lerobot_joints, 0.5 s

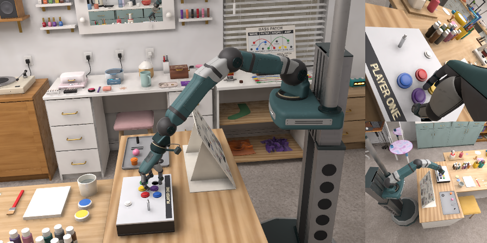R joints -33 66 67 20 1, 632 384 79, -14 -8 -99, 83 53 -16, 22, tips 16 22 124, 15 73 125, 6 45 62. Torso joints 726. Base. Camera 365 1611 899, 11 -91 -41, -99 -9 -5
{"j1.pos": -32.6, "j2.pos": 65.6, "j3.pos": 67.1, "j4.pos": 19.7, "j5.pos": 0.5, "grip.pos": 23, "thumb_x.pos": 16.1, "thumb_y.pos": 21.8, "thumb_z.pos": 124.2, "index_x.pos": 15.4, "index_y.pos": 73.1, "index_z.pos": 125.4, "middle_x.pos": 6.2, "middle_y.pos": 45.4, "middle_z.pos": 62.3, "t1.pos": 725.8, "forward.pos": 0.0, "left.pos": 0.0, "turn_left.pos": 0.0}

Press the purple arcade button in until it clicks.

{"j1.pos": -32.8, "j2.pos": 60.7, "j3.pos": 74.9, "j4.pos": 17.1, "j5.pos": 0.1, "grip.pos": 25, "thumb_x.pos": 15.1, "thumb_y.pos": 19.6, "thumb_z.pos": 124.3, "index_x.pos": 15.4, "index_y.pos": 73.5, "index_z.pos": 125.4, "middle_x.pos": 6.2, "middle_y.pos": 44.3, "middle_z.pos": 72.3, "t1.pos": 725.8, "forward.pos": 0.0, "left.pos": 0.0, "turn_left.pos": 0.0}
